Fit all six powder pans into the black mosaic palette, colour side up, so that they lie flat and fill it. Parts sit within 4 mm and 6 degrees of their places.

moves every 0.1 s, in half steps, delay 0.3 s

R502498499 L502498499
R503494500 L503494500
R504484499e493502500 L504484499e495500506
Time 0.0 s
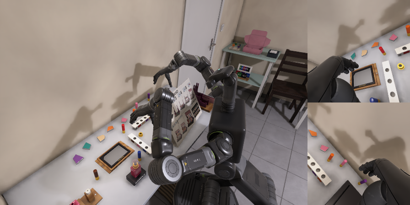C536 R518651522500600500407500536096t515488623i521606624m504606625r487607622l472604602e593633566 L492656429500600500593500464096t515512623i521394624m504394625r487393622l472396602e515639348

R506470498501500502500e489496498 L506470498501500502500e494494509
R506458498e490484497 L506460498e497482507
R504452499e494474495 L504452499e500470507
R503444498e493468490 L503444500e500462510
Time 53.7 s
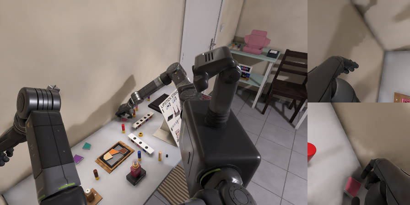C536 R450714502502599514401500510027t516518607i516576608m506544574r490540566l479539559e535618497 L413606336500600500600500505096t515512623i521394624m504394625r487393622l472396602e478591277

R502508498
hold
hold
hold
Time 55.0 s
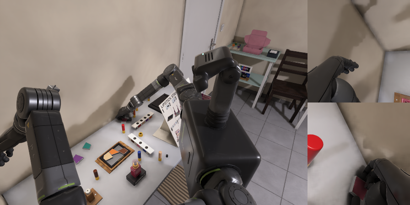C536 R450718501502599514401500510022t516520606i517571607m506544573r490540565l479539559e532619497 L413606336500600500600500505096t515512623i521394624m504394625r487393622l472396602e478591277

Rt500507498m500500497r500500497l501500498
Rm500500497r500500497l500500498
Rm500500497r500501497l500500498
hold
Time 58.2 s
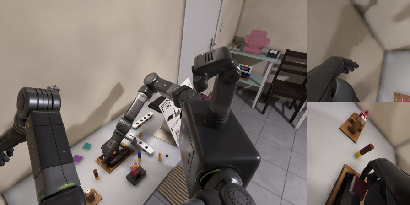C536 R446711411490599509433500426021t517522607i517571608m506545563r490543556l478542551e504628484 L413606336500600500600500505096t515512623i521394624m504394625r487393622l472396602e478591277

R502502498502500500500
R502508498502502500500
R502510498502502500500
R502508498
R504508497
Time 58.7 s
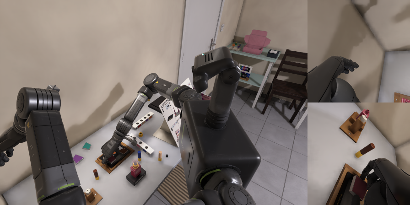C536 R445712410490599509432500426021t517522607i517571608m506545563r490543556l478542551e503629484 L413606336500600500600500505096t515512623i521394624m504394625r487393622l472396602e478591277

R502506500
R500502500
R500500498
hold
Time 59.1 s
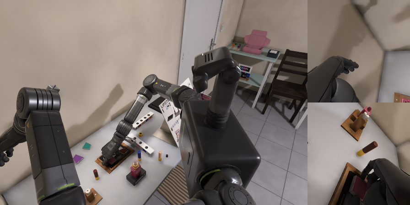C536 R446714410490599510432501427021t517522607i517571608m506545563r490543556l478542551e503630483 L413606336500600500600500505096t515512623i521394624m504394625r487393622l472396602e478591277

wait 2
Rt500503499i500496499
Rt500499500i500499500
Ri500501500
Rt500498500i500502500
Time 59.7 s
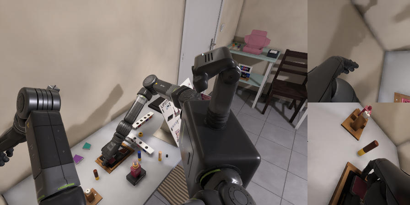C536 R445715411490599510432501427021t517522607i517571608m506545563r490543556l478542551e502630483 L413606336500600500600500505096t515512623i521394624m504394625r487393622l472396602e478591277

hold
hold
hold
hold
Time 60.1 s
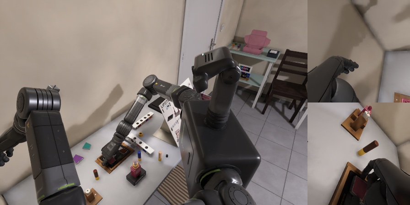C536 R445715410490599510432501427024t517520607i517572608m506545563r490543556l478542551e502630483 L413606336500600500600500505096t515512623i521394624m504394625r487393622l472396602e478591277

Ri500501500
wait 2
R502482498t499497500i499504500
R498464498i499505500e499476504
R484448501500498502500m500499504r500498504l501498502
R468442505502496502500i500501500m500500506l500499503
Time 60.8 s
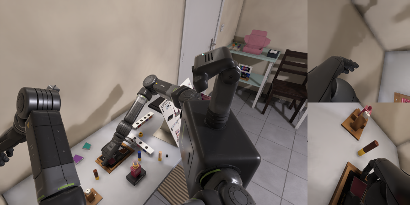C536 R445714410490599510432501427026t517519607i517574608m506545563r490543556l478542551e503630483 L413606336500600500600500505096t515512623i521394624m504394625r487393622l472396602e478591277

R443456510503494504500m500500506r500498507l501498506
R415474514503492505500m500500506
R395490516505490505500m500499505l500500503
R381496518506488507500m500499504r500500502l500500502
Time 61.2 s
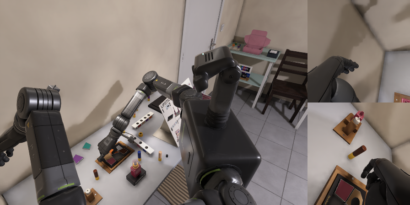C536 R438704412488599511434500425030t516517607i516578607m506545568r490541560l478540555e500623483 L413606336500600500600500505096t515512623i521394624m504394625r487393622l472396602e478591277

R377500519506488509500r500500502l500500502
R380500521506488509500m500500501
R397506517504490507500m500500501r500500502
R417514513503492505500
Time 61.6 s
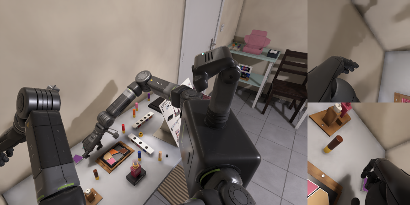C536 R413703416483598513440500420029t516517607i516577608m506543573r490541564l479540558e489621474 L413606336500600500600500505096t515512623i521394624m504394625r487393622l472396602e478591277

R447526509
R472530504
R490528502500498502500e490522480
R498518500
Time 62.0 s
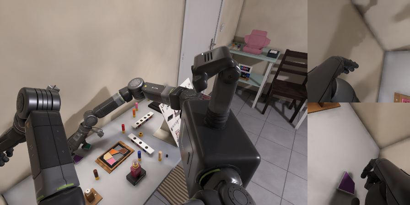C536 R395706419479597514445500417029t516517607i516577608m506543574r490541566l479539559e481629464 L413606336500600500600500505096t515512623i521394624m504394625r487393622l472396602e478591277

R500508500500500502500
hold
hold
hold
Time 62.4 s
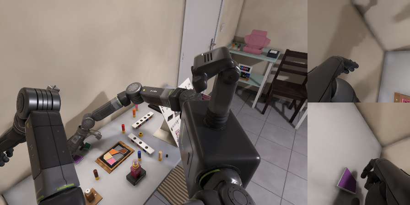C536 R393711420478597514445500416029t516517607i516577608m506543574r490541566l479539559e480632461 L413606336500600500600500505096t515512623i521394624m504394625r487393622l472396602e478591277

R504500491
R505506483
R504516481
R503524487
R503524493
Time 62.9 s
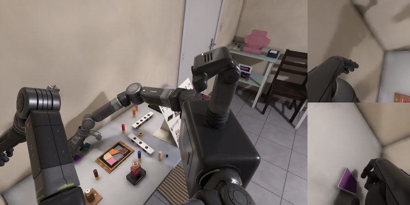C536 R393712418478597514445500416029t516517607i516577608m506543574r490541566l479539559e480632460 L413606336500600500600500505096t515512623i521394624m504394625r487393622l472396602e478591277

R503520495
R502514498
R502510498
hold
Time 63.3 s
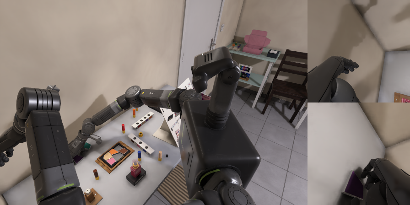C536 R393717416478597514445500416029t516517607i516577608m506543574r490541566l479539559e479636458 L413606336500600500600500505096t515512623i521394624m504394625r487393622l472396602e478591277

R504498499
hold
hold
Rt500502500i500497500
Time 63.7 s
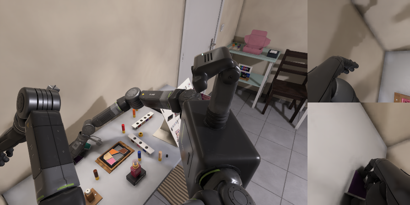C536 R393719416478597514445500416029t516517607i516577608m506543574r490541566l479539559e479637457 L413606336500600500600500505096t515512623i521394624m504394625r487393622l472396602e478591277

Rt500505500i500495500
hold
Rt501504500i501495500
Rt500499500i500499500
Rt500501499i500497499m500500498r500500499l500500499
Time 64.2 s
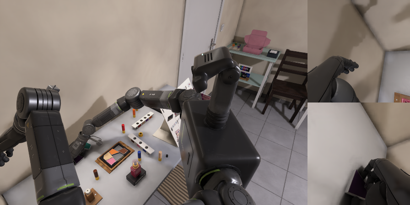C536 R393719416478597514445500416024t516520607i516574608m506543574r490541566l479539559e479637457 L413606336500600500600500505096t515512623i521394624m504394625r487393622l472396602e478591277

Rt500504498i501495498m500500497r500500497l500500497
Rt500506498m500500497l501500497
Rt500506499i501493498m500500497r500500497
Rt501506499m500500497r500500497l501501498
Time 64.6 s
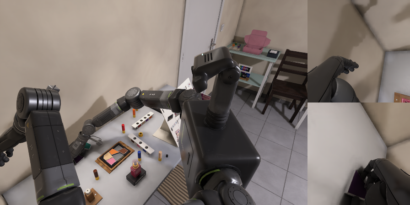C536 R393719416478597514445500416023t516520606i517572607m506543573r490541565l478540558e479637457 L413606336500600500600500505096t515512623i521394624m504394625r487393622l472396602e478591277

Rm500500497l500500498
Rt501507498m500500497r499500497l500500498
Rm500500497r499500497l500500498
R502494498
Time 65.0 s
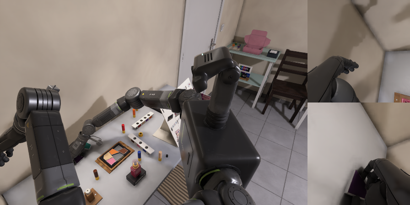C536 R393719416478597514445500416022t517521606i517572607m506544569r491541561l479540555e479637457 L413606336500600500600500505096t515512623i521394624m504394625r487393622l472396602e478591277

R502484498m500500497r500501497l500501498
R504468499502502500500
R508448500502512500500
R514436499500524500500m500501498r500501499l500501499e496426521
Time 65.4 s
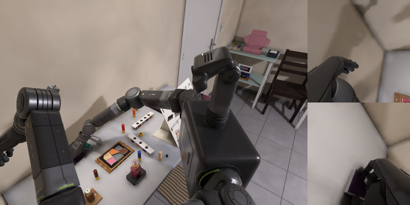C536 R393718416478597514445500416022t517521606i517572607m506544566r490541558l478540553e479636458 L413606336500600500600500505096t515512623i521394624m504394625r487393622l472396602e478591277

R524442497498532500500e501424522
R535454499498534500500e507442523
R541464500498534498500r500501499e511462522
R547470500500542498500e517482525
